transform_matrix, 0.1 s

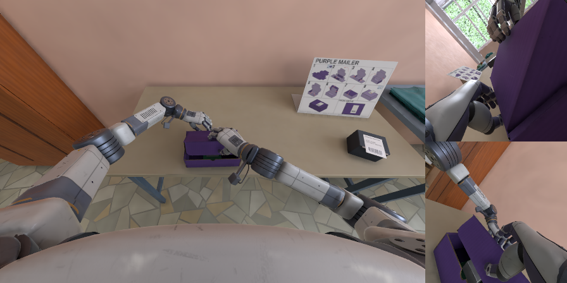R 446 -13 933, 42 38 -82, 62 54 57, 49, tips 16 15 124, 21 79 125, 4 78 125, -13 73 121, -27 75 109. L 599 40 830, -6 -42 -91, 13 90 -42, 20, tips 14 -29 124, 21 -64 125, 4 -64 125, -12 -65 121, -28 -67 109. Base. Head 0 54. Camera 123 0 1402, 58 0 -81, 0 -100 0
right matrix: -0.663 0.620 0.420 0.446 0.748 0.545 0.379 -0.013 0.006 0.565 -0.825 0.933; gripper: 0.049; thumb: 0.016 0.015 0.124; index: 0.021 0.079 0.125; middle: 0.004 0.078 0.125; ring: -0.013 0.073 0.121; little: -0.027 0.075 0.109
left matrix: -0.990 0.128 -0.058 0.599 0.140 0.897 -0.420 0.040 -0.002 -0.424 -0.906 0.830; gripper: 0.020; thumb: 0.014 -0.029 0.124; index: 0.021 -0.064 0.125; middle: 0.004 -0.064 0.125; ring: -0.012 -0.065 0.121; little: -0.028 -0.067 0.109
base: 0.000 0.000 0.000
head: 0.000 0.948

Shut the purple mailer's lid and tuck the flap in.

right matrix: -0.663 0.612 0.430 0.446 0.749 0.539 0.386 -0.014 0.004 0.578 -0.816 0.912; gripper: 0.048; thumb: 0.015 0.015 0.124; index: 0.021 0.077 0.125; middle: 0.004 0.079 0.125
left matrix: -0.989 0.132 -0.059 0.598 0.145 0.896 -0.419 0.040 -0.002 -0.423 -0.906 0.830; gripper: 0.021; thumb: 0.015 -0.030 0.124; index: 0.021 -0.065 0.126; ring: -0.012 -0.064 0.121
head: -0.003 0.947
